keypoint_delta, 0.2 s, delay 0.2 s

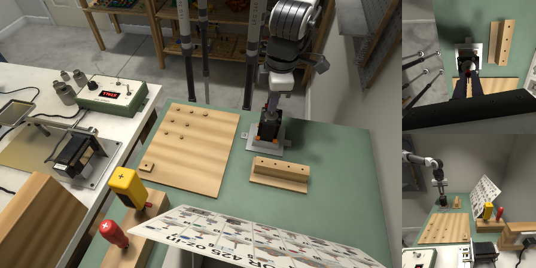R 157 455 456, 1 100 1, -8 1 -100, 11. Base. Camera 612, -5 78 62, 100 7 0

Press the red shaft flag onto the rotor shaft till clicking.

R500511501501500495501500504 B500500500
